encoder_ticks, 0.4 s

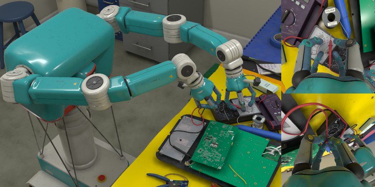R joints 109 9 -62 38 77 -68 12, 665 104 76, 42 33 -85, 64 56 53, 8, tips 0 -15 121, 4 0 123, 0 6 121, -6 0 120. L joints 105 29 -71 31 -95 77 -31, 741 174 55, 35 -6 -93, 51 -83 25, 41, tips 0 27 123, 26 0 123, 0 -27 123, -27 0 123. Torso joints 198. Camera 1093 -871 1010, -47 61 -64, 82 57 -6
3288,2145,1340,2483,2924,1269,2184,8,0,-15,121,4,0,123,0,6,121,-6,0,120,3243,2374,1243,2405,970,2924,1691,41,0,27,123,26,0,123,0,-27,123,-27,0,123,198

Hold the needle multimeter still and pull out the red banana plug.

3290,2142,1349,2497,2948,1230,2001,0,0,-5,115,-20,0,105,0,-13,108,10,0,109,3229,2369,1244,2398,973,2912,1687,65,0,28,123,26,0,123,0,-51,127,-27,0,123,197
